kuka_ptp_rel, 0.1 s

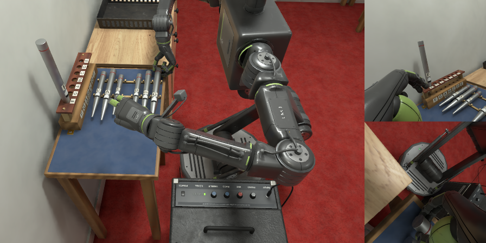R joints 73 52 -87 130 -100 75 74, 347 -134 827, 57 24 -79, -82 9 -56, 23, tips 15 29 124, 24 66 125, 6 66 125, -10 40 63, -21 39 56. L joints 97 90 -92 112 139 -37 -21, 442 276 1050, 14 -63 -76, -82 36 -45, 69, tips 15 -5 124, 24 -88 126, 6 -89 125, -10 -40 66, -21 -39 60. Torso joints 361. Base. Camera 356 858 1717, -8 -61 -79, -99 11 1

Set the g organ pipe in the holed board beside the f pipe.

R: PTP_REL {A1 2.21, A2 -2.67, A3 0.40, A4 -0.46, A5 1.99, A6 3.86, A7 2.57}
R: GRIP(7.5)
R: SET_ring({ring_x 0.0, ring_y -0.1, ring_z -1.3})
L: GRIP(68.8)
